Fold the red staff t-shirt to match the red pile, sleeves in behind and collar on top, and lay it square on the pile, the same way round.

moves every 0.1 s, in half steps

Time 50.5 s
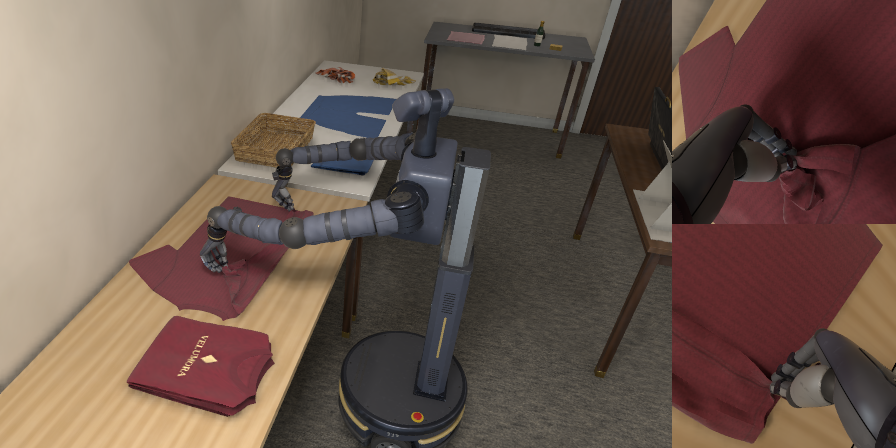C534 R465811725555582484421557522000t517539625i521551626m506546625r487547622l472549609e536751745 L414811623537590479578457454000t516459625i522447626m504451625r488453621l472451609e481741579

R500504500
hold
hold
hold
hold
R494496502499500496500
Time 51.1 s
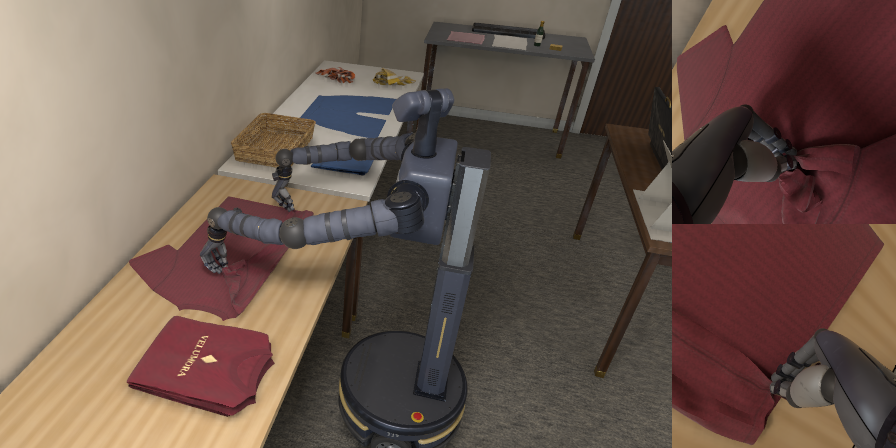C534 R464811725555582484421557522000t517539625i521551626m506546625r487547622l472549609e536751745 L414811622536591479578458454000t516459625i522447626m504451625r488453621l472451609e481741579

R488494503
R483494507501500496500
R482496509500500494500
R480498510498498494500
R477498508498498494500
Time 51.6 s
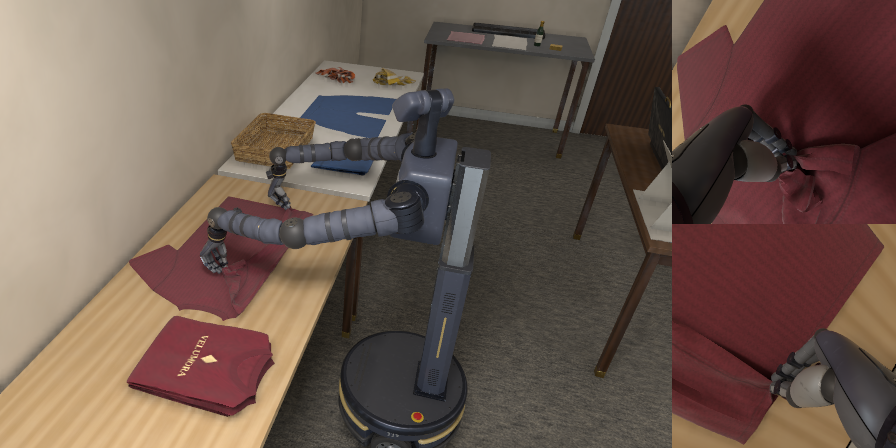C534 R460810727559579484424561521000t517539625i521551626m506546625r487547622l472549609e529749740 L414811622536591479578458454000t516459625i522447626m504451625r488453621l472451609e481741579

R479502508498500494500
R482504509
R486506508499500498500
R489506505
R492504502 L500500500
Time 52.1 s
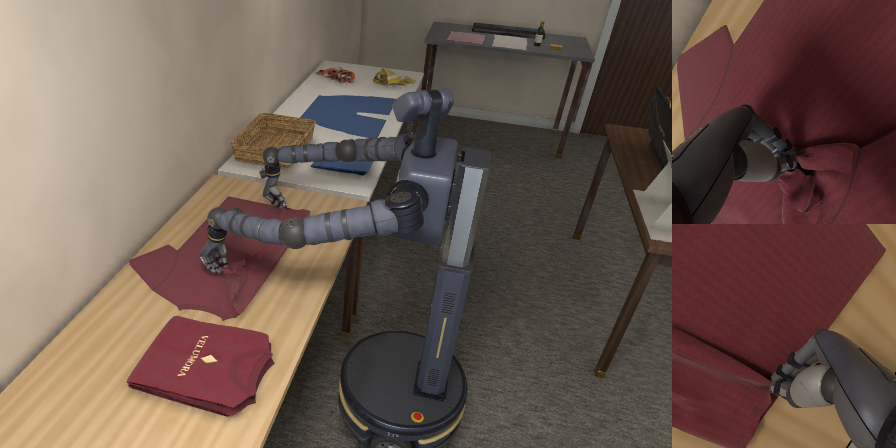C534 R455811729562577483426564520000t517539625i521551626m506546625r487547622l472549609e523747732 L414811622536591479578458454000t516459625i522447626m504451625r488453621l472451609e481741579

R496500501502500499500
R500500500
hold
hold
hold
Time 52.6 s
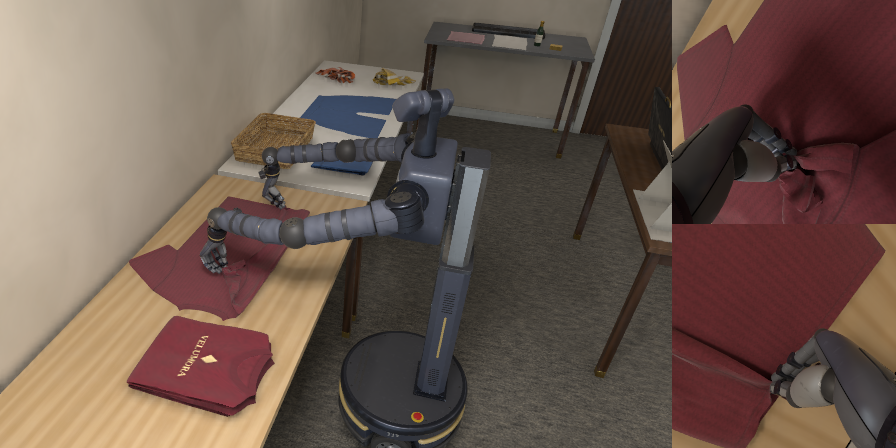C534 R455811729562577483426564521000t517539625i521551626m506546625r487547622l472549609e522746731 L414811622536591479578458454000t516459625i522447626m504451625r488453621l472451609e481741579

R500496500t502534482i498481491m498492495r500501500l500501500 L500498500t503465482i497521490m501506496r499499501l500499500
R500494500t500518492i499494497m498502498r500507500l498508501 L500496500t501483492i499505498m500497499r499491501l498492501
R498494501t499494498i500511499m499517500r500517501l499516501 L498496501t499506498i499491499m500489500r500484501l499484501
R496494501t500478501i501519500m500526504r500518500l500518500 L496496501t499517499i499485499m500485500r500481500l500482500
R496496501500500506500t500478502i500516500m499518502r501512499 L496498501501500504500t499520500i499483499m500485500
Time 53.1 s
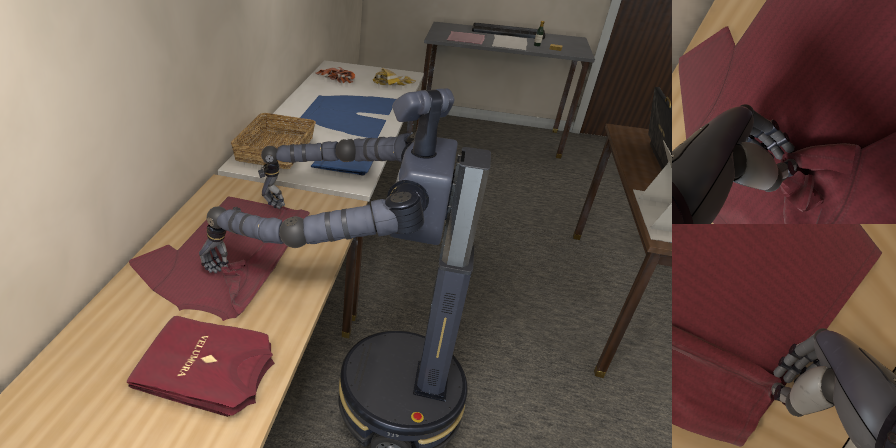C534 R454810729562577483426564521016t515532624i521563625m503564626r487564622l471566610e522746731 L414810623536591479578458454016t515468624i521436626m504438624r487436622l471434610e481741580

R496498501502500516500t500487501m500509500r500508499 L494498502504498507500t499515501i500490500m500489501r500492499l501493499
R495500504506500523500r500505500l501504499 L490500501507496511500t500505501l501496499
R489500505507500527500 L485500504508494512500i500501500m500498501
R486500504507500527500e532506535 L483500505508494514500t500499500r500499500
R485500504507500527500e531504531 L483500505509496516500
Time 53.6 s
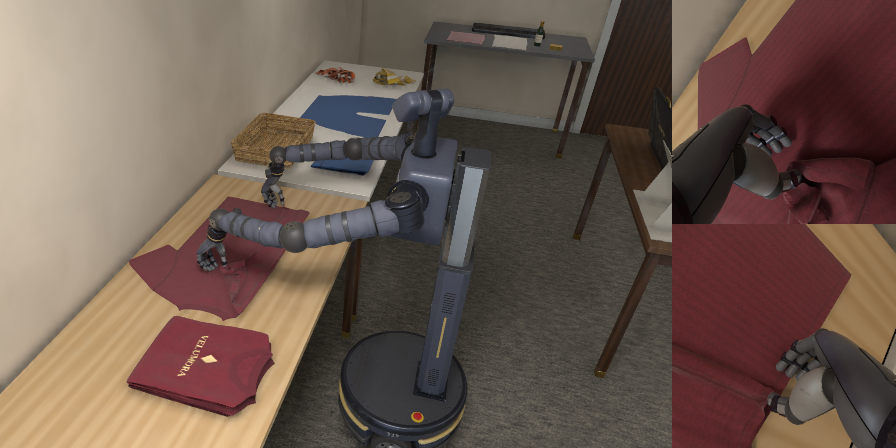C534 R451810730542590489413544524029t515524624i521569625m504569625r487570622l472571609e530749741 L409810624526596486585471456031t515476625i521430626m504430626r487430621l473429609e481742575

R486500504508500529500e533508528 L484500502508496514500
R486500502508500529500 L486500502508496514500
R486498504507500527500 L486500502508496514500
R485498504507500527500 L485498504508494514500
R483490505506500523500 L483490505506492515500
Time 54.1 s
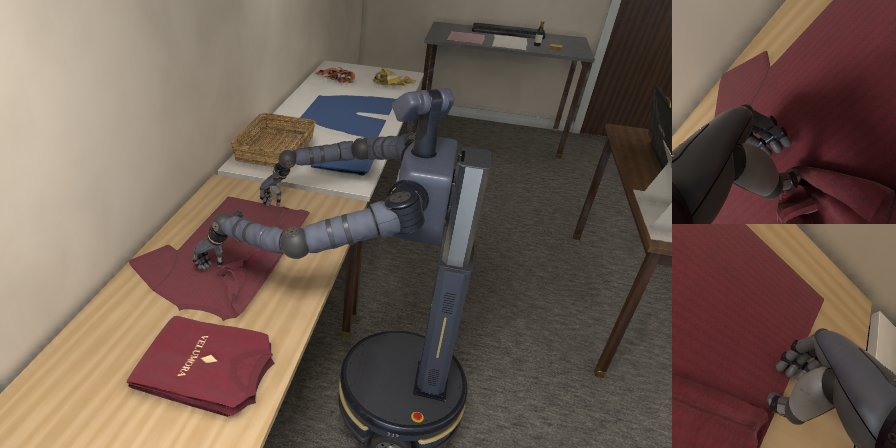C534 R446810731517598496405518526029t515524624i521569625m504569625r487570622l472571609e538751747 L404810625513599494590486458031t515476625i521430626m504430626r487430621l473429609e482743570

R483480505505500517500 L483480505506490513500
R481468505504500515500 L486468504506490513500
R481462507504500514500 L490462503506490513500
R483458505501500512500 L494458502505490509500
R485456504502500508500 L500456500501492504500e496476485
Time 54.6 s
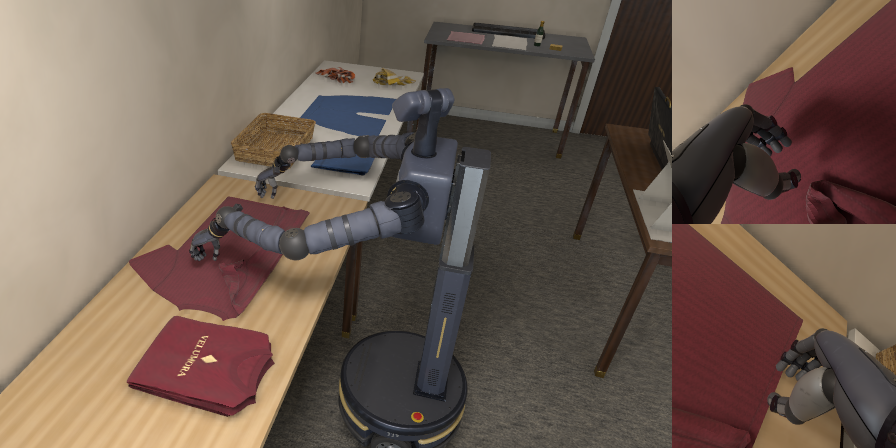C534 R440801733504600498404504526029t515524624i521569625m504569625r487570622l472571609e540750749 L401801626502600499594497467031t515476625i521430626m504430626r487430621l473429609e482741565

R485452504501500504500 L501452498501492502500e496472485
R486448504501500504500 L504448499501492502500e498474484
R488444503501500504500 L506444498501492502500
R490444503501500504500 L508446498501494502500
R494464502 L504464499501496502500
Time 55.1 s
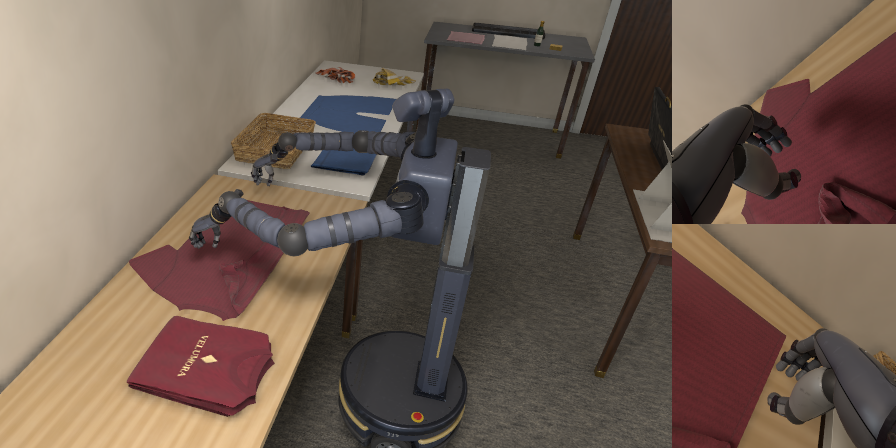C534 R436786734500600500403500526029t515524624i521569625m504569625r487570622l472571609e538745750 L402786626500600500596500473031t515476625i521430626m504430626r487430621l473429609e482734561

hold
hold
hold
hold
hold
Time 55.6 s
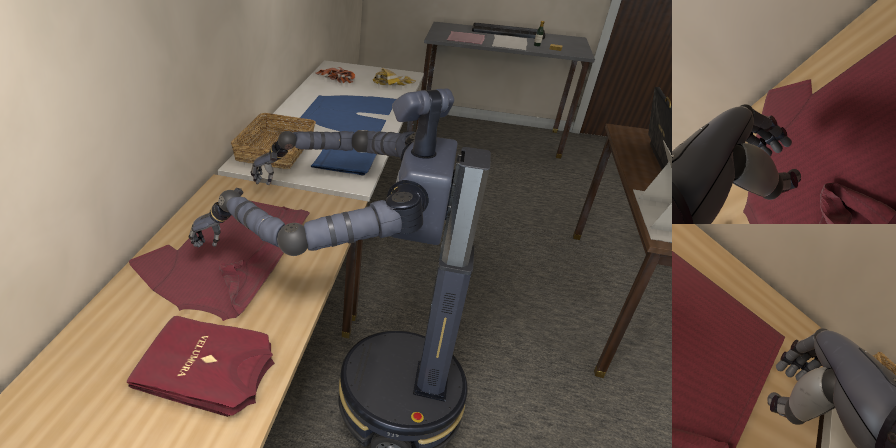C534 R436786734500600500403500526029t515524624i521569625m504569625r487570622l472571609e538744750 L402786626500600500596500473031t515476625i521430626m504430626r487430621l473429609e482733561

L513508494
L522520490
L529528484
L534530480
L538532479
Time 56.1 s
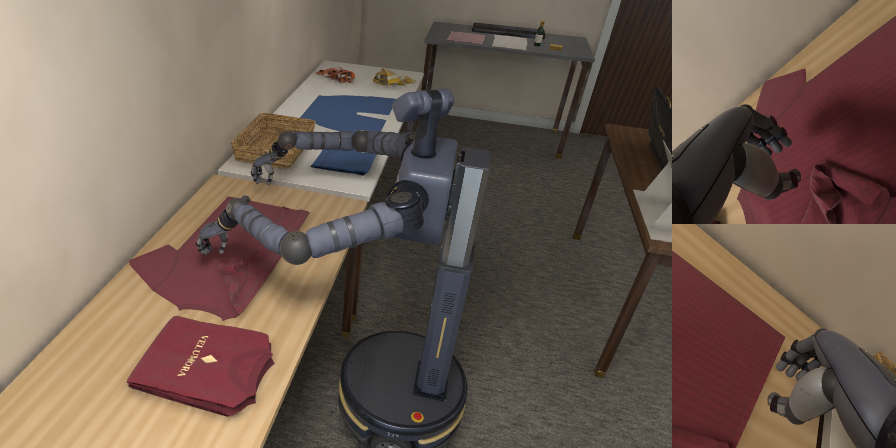C534 R436786734500600500403501526029t515524624i521569625m504569625r487570622l472571609e538744750 L409792622500600500596500473031t515476625i521430626m504430626r487430621l473429609e484736554

L538534479502500499500
L537534482
L537532482e513506472
L531528483
L524520487
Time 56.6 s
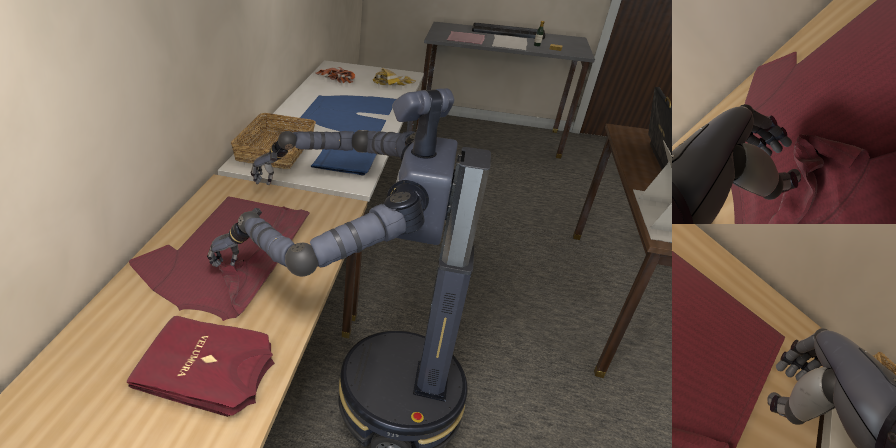C534 R436786734500600500403501526029t515524624i521569625m504569625r487570622l472571609e538744750 L419801617500600500596500473031t515476625i521430626m504430626r487430621l473429609e488739545

L514512492
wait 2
L500500500
L502500499
L509502495
L518504489
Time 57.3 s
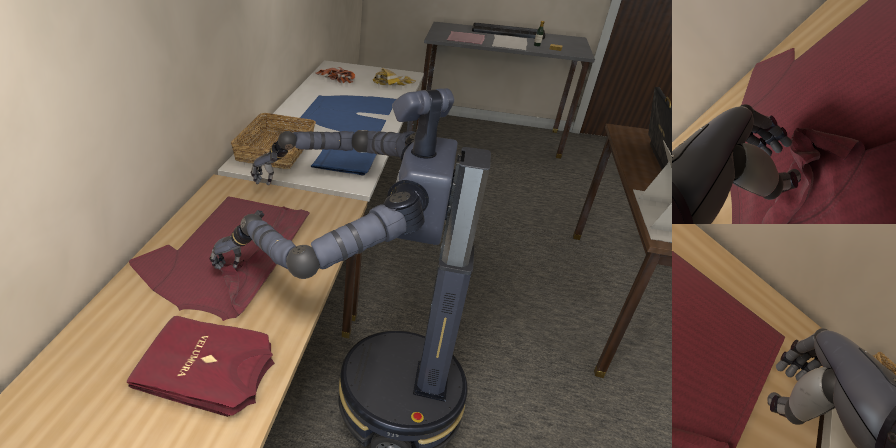C534 R436786734500600500403501526029t515524624i521569625m504569625r487570622l472571609e538744750 L421802616500600500596500473031t515476625i521430626m504430626r487430621l473429609e490740543

L523506485
L524510487
L520514490
L515518494
L509522495
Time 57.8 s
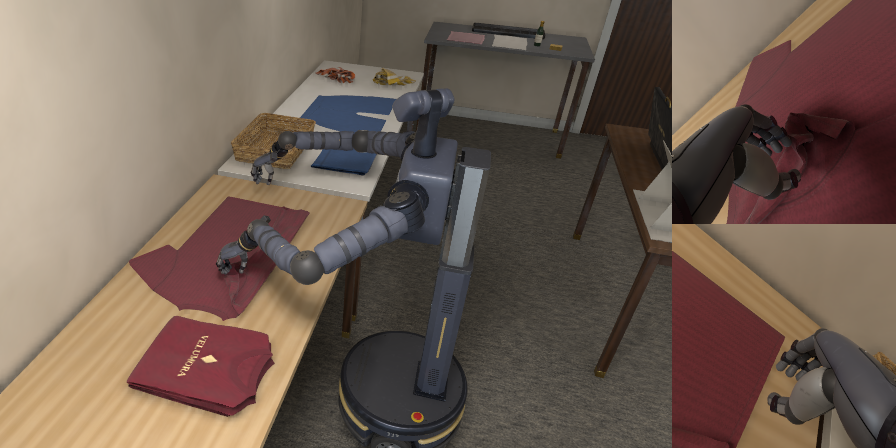C534 R436786734500600500403501526029t515524624i521569625m504569625r487570622l472571609e538744750 L426805613500600500596500473031t515476625i521430626m504430626r487430621l473429609e493742539

L506524498
L502524499
L500522500
L500512500
hold
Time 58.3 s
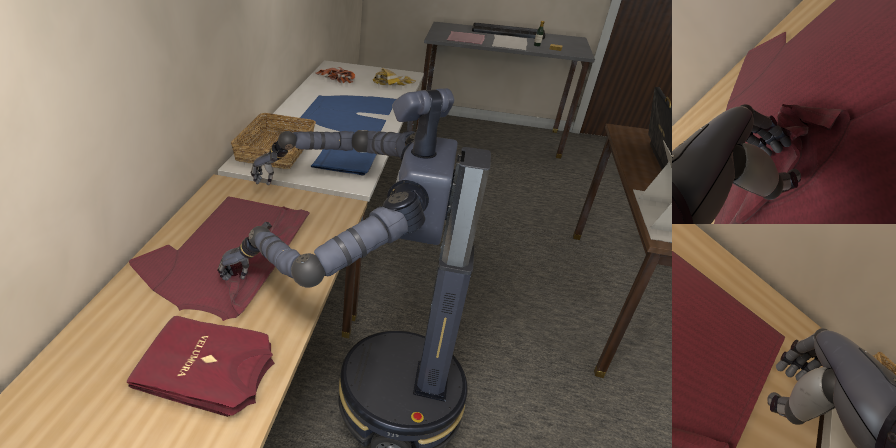C534 R436786734500600500403501526029t515524624i521569625m504569625r487570622l472571609e538744750 L427811613500600500596500473031t515476625i521430626m504430626r487430621l473429609e493744539

hold
Lt500497500i500504500m500503500r500502500l500503500
Lt500494500i500506500m500506500r500504500l500505500
Li500506500r500504500l500505500
Lt500495500i500506500m500506500r500504500l500505500
Lt500495500i500506500m500506500r500504500l500505500
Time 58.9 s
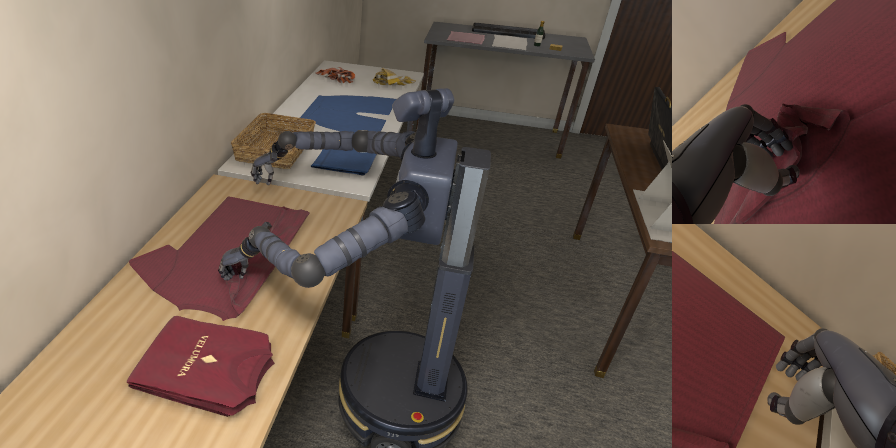C534 R436786734500600500403501526029t515524624i521569625m504569625r487570622l472571609e538744750 L427811613500600500596500473019t515470625i521437626m504436626r487434621l472434609e493744539

Li500506500m500506500r500504500l500504500
Lt500495500i500507500m500506500r500504500l500504500
Lt500495500i500507500m500506500r500504500l500504500
Lt500495500i500507500m500506500r500504500l500504500
Lt500495500i500507499m500506500r500505500l500504500
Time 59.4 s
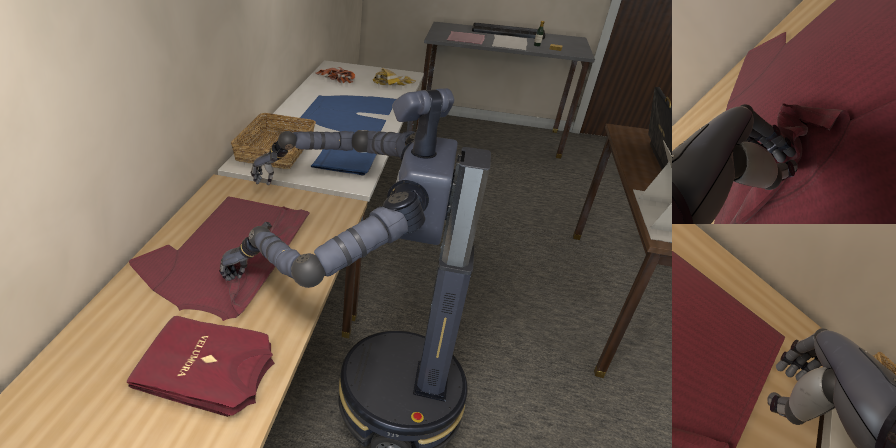C534 R436786734500600500403501526029t515524624i521569625m504569625r487570622l472571609e538744750 L427811613500600500596500473002t515463625i521447626m504446626r487441621l472441609e493744539

Lt500495499i500506498m500506499r500505500l500504500
Lt500495500m500506500r500505500l500504500
Lt500494500r500505500l500505500
Lm500502500r500505500l500505500
Lt501491499r500505500l501505500
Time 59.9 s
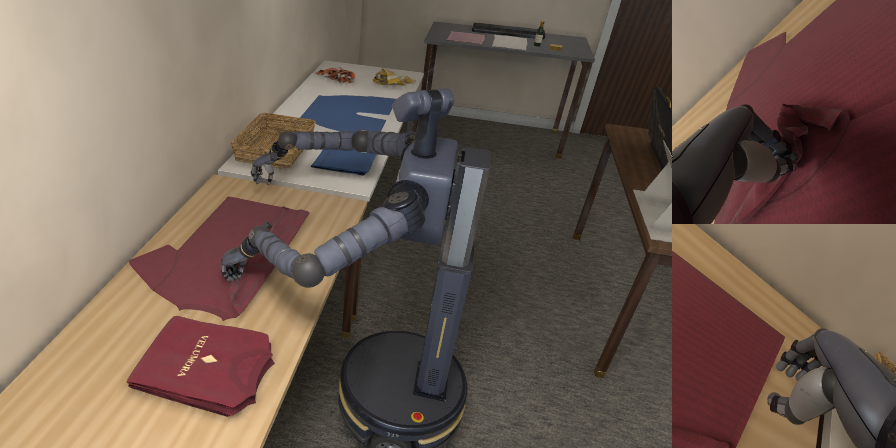C534 R436786734500600500403501526029t515524624i521569625m504569625r487570622l472571609e538744750 L427811613500600500596500473000t514461626i521453625m504453626r487448622l472448609e493744539

Lt502485495i499506498m500504498r500505500
Lt504472488i498513495m501507496
Lt506460479i497520490m502510493l500501500
hold
Lt506465481m502510494
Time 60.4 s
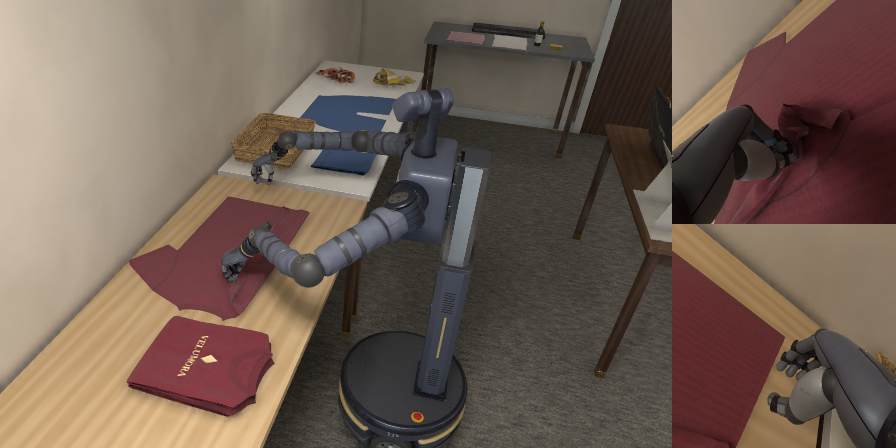C534 R436786734500600500403501526029t515524624i521569625m504569625r487570622l472571609e538744750 L427811613500600500596500473000t513452623i522453625m502453625r487453622l473451609e493744539

Lt506469483m503510495
hold
hold
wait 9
L498492501
L494484500
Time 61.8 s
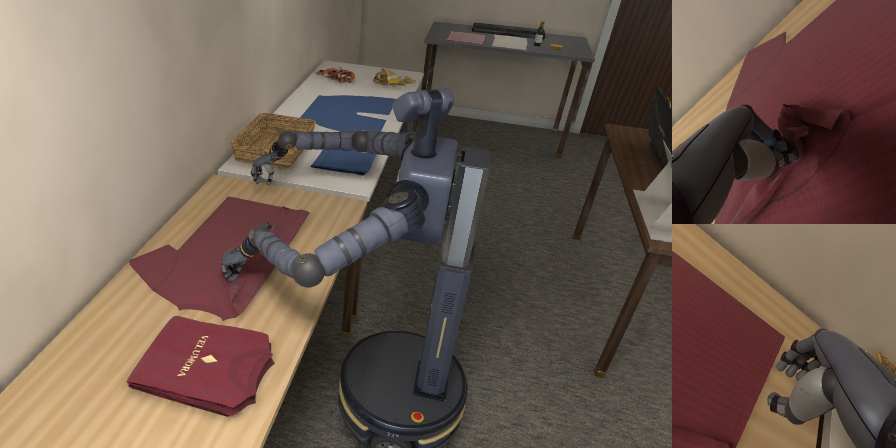C534 R436786734500600500403501526029t515524624i521569625m504569625r487570622l472571609e538744750 L427810613500600500596500473000t513451623i522453625m502453626r487453622l472451609e493744539

L490478501
L490478501498498501500
L490480501
L492482500
Lt502505501i499497501m502497500r500496500l500496500
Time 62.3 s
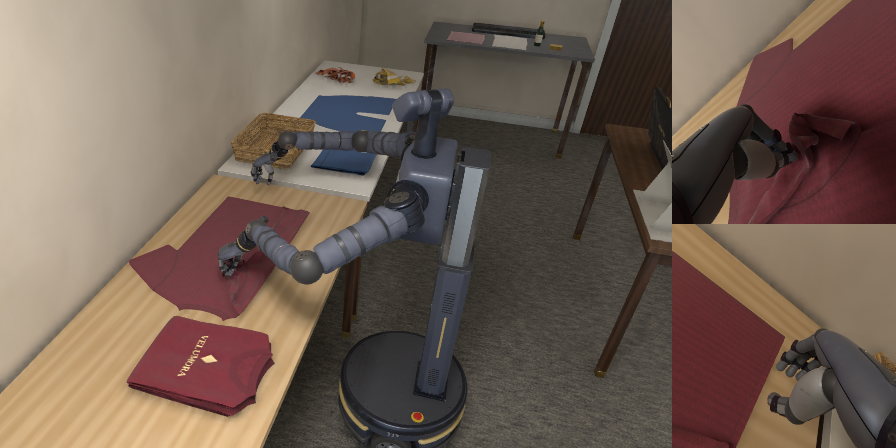C534 R436786734500600500403501526029t515524624i521569625m504569625r487570622l472571609e538744750 L424805613500600499597500474000t513451623i522453625m502453626r487453622l472451609e492742540

hold
Lt502505501
Lt502499500i499502499m500500499
Lt502495498i500504498m500501499
L500498500t501498499i500503499m499500500
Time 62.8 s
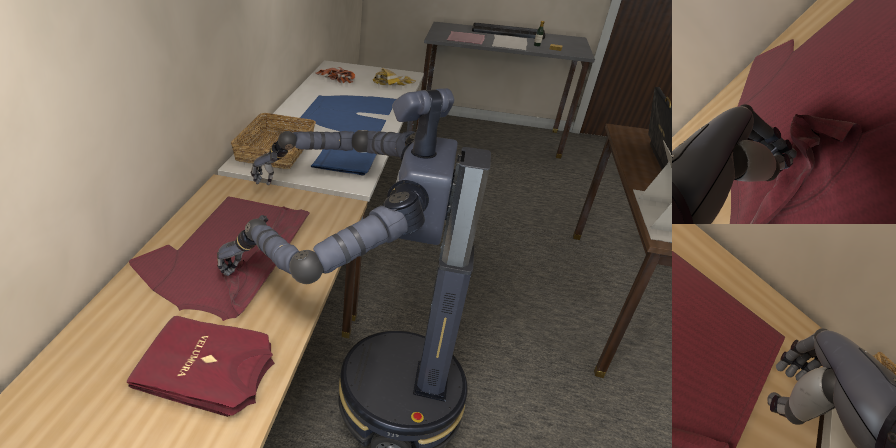C534 R436786734500600500403501526029t515524624i521569625m504569625r487570622l472571609e538744750 L424805613500600499597500474000t513454623i522449626m504450625r487449622l472447609e492742540

Lt501502499i500501499m499499500
Lt501502500i500501500
hold
Lt501500500
L504500501500494500500t500504500i501498500m499496501r500496500l499497501
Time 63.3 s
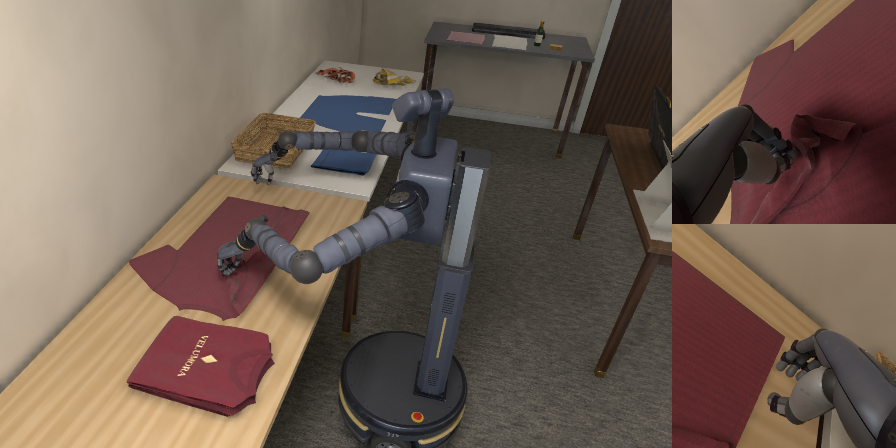C534 R436786734500600500403501526029t515524624i521569625m504569625r487570622l472571609e538744750 L424804613500600499597500474000t513454623i522449626m503450625r487449622l472447609e492742540

L509500504501484502500t500516501i501488501m499486502r500488501l499490501e497500505
L512500505501478504500t500526501i501479502m499477502r500479500l499481501e498504507
L510500506502478506500t501524501i500479501m500480501r501483500l501481500e498504507
L510500506499478504500t501515500i499483500m501487499e497508511
L507500504499478504500t501505500i498493498r500494500l501493499e497508511
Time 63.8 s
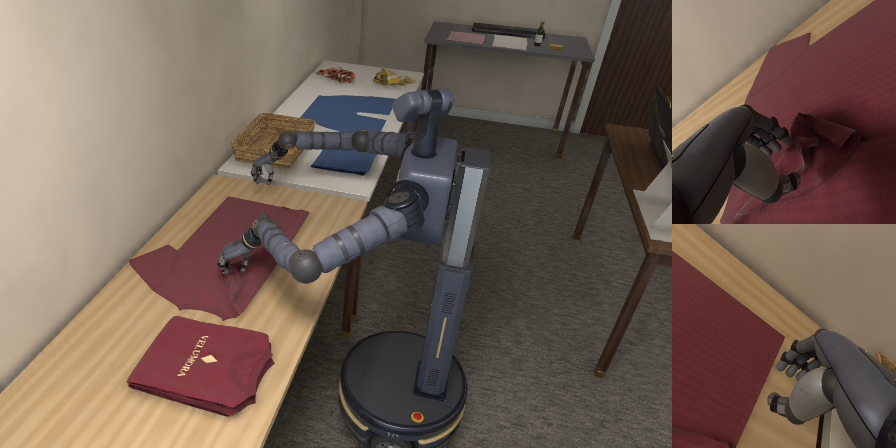C534 R436786734500600500403501526029t515524624i521569625m504569625r487570622l472571609e538744750 L426804614496600500600504493040t514481624i523427628m502426627r488429622l472426610e491743542

L507500504501478504500i499498498m501499499
L507502502501478504500
L504500501499478504500
L504500501499478504500t501499501i499501500m501501500
L503504503500478506500
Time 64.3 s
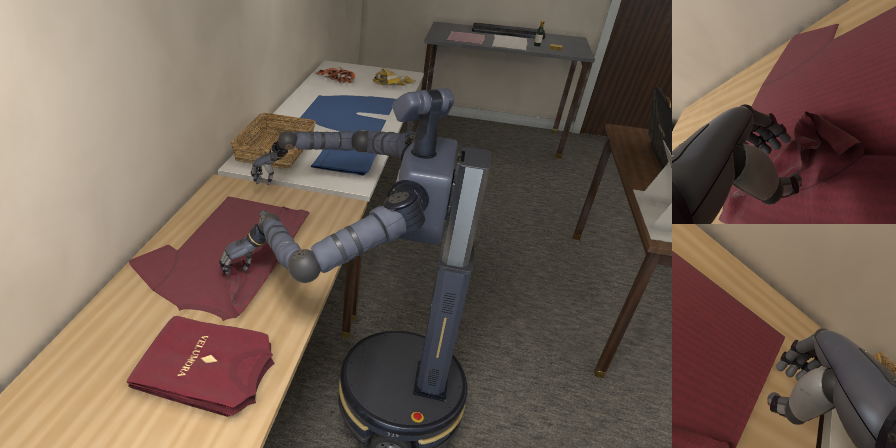C534 R436786734500600500403501526029t515524624i521569625m504569625r487570622l472571609e538744750 L428804615492600499599508514042t514481624i522425626m503425626r487425622l472423609e490745546

L501508502500478506500
L500512500500478506500
L502516499498478507500
L502518501497484505500
L500518500
